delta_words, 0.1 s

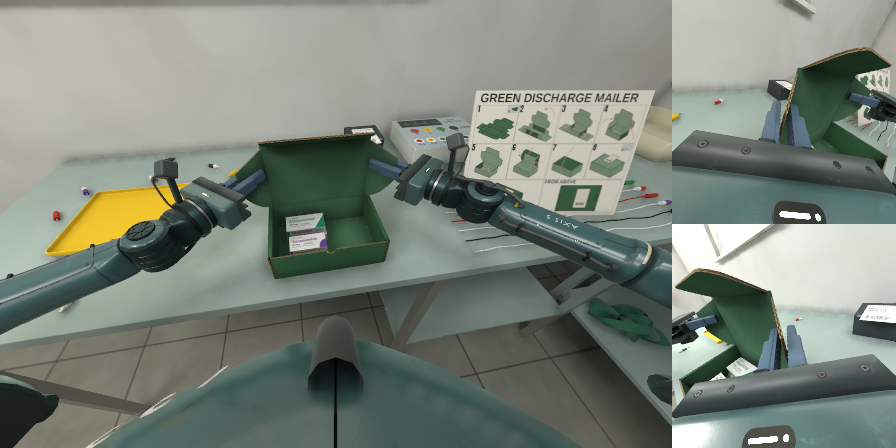R 90 269 445, -78 0 62, 62 -1 78, 10. L -163 268 396, 50 0 86, 86 0 -50, 11. Base. Head 0 46. Camera 439, 0 72 70, 100 0 0

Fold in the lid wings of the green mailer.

R left 2 near 3 cw 1 close 4 L right 3 near 2 ccw 1 close 3
